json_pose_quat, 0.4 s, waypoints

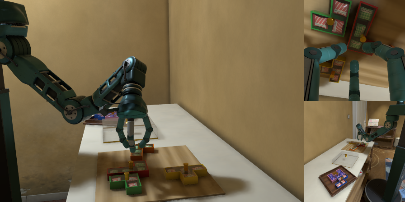R 583 -79 913, -1 1 -100, -24 97 1, 34, tips 0 -25 152, 22 13 152, -22 13 152. Base. Camera 923 -906 1214, -31 93 -18, 95 31 -3
{"arm": {"position": [0.583, -0.079, 0.913], "rotation": [0.004, 0.121, -0.993, -0.006], "gripper": 0.034, "thumb": [0.000, -0.025, 0.152], "index": [0.022, 0.013, 0.152], "middle": [-0.022, 0.013, 0.152]}, "base": [0.000, 0.000, 0.000]}

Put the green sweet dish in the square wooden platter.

{"arm": {"position": [0.588, -0.146, 0.882], "rotation": [-0.001, -0.014, -1.000, -0.001], "index": [0.023, 0.013, 0.153]}}
